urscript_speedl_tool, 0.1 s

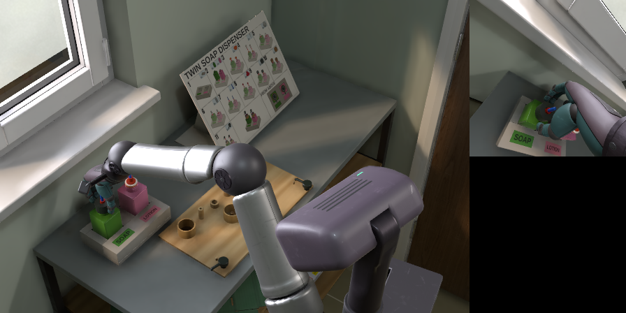R -340 1215 1180, 2 100 -1, -73 2 69, 49, tips 15 15 124, 23 78 125, 7 79 125, -10 40 66, -21 39 59. Base. Camera 1354, -1 67 74, 100 1 0

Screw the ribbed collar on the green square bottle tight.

speedl(in_tool([-0.002, -0.004, 0.002, 0.01, -0.05, -1.56]), a=5)
rq_move(125)
set_thumb([0.000, 0.000, 0.000])
set_index([0.000, 0.000, 0.000])
set_middle([0.000, 0.000, 0.000])
set_ring([0.000, 0.000, 0.000])
set_little([0.000, 0.000, 0.000])
set_base([0.000, 0.000, 0.00])
